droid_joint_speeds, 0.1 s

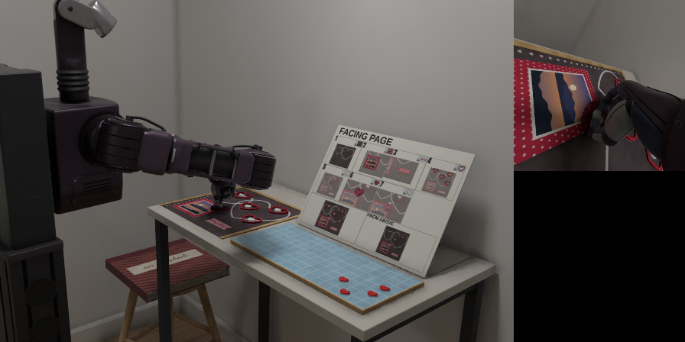R joints 74 19 -93 95 45 -56 51, 516 78 9, 2 1 -100, 80 60 2, 9, tips 15 23 91, 15 52 92, 5 38 54, -9 35 48, -18 34 44. Torso joints 598. Base. Camera -481 -1122 564, 67 69 -27, 72 -69 1

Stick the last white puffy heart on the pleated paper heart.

[0.00, 0.00, 0.00, 0.00, 0.00, 0.00, 0.00, 1.00, -0.017, -0.010, 0.013, -0.006, 0.026, 0.015, 0.000, 0.000, 0.000, 0.000, 0.000, 0.000, 0.000, 0.000, 0.000, 0.000, 0.000, 0.000, 0.00]
